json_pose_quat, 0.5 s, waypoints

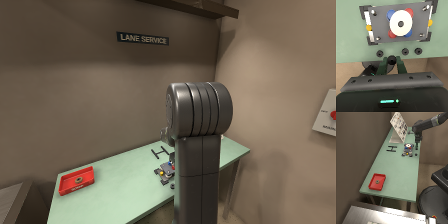R 441 116 82, 0 0 -100, 76 -66 0, 24. Base. Camera -80 27 606, 90 27 -35, 29 -96 0
{"arm": {"position": [0.441, 0.116, 0.082], "rotation": [0.000, -0.910, -0.415, -0.002], "gripper": 0.024}, "base": [0.000, 0.000, 0.000]}

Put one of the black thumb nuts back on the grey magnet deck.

{"arm": {"position": [0.482, 0.204, 0.106], "rotation": [-0.001, -0.762, -0.647, 0.000], "gripper": 0.000}}
